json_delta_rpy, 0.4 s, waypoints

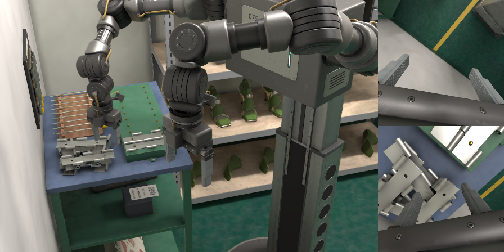R 426 -461 90, 0 0 -100, -43 90 0, 72. L 600 185 415, 0 0 -100, 0 100 0, 110. Base. Camera 1184 882 1105, -54 -64 -54, -75 66 -2

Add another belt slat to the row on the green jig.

{"right": {"position": {"x": 50.7, "y": -3.9, "z": 0.5}, "rotation": {"roll": 0.0, "pitch": -0.1, "yaw": -45.2}}, "left": {"position": {"x": 0.0, "y": -0.1, "z": -0.4}}, "base": {"forward": 0.2, "left": 0.0, "turn_left": 0.0}}
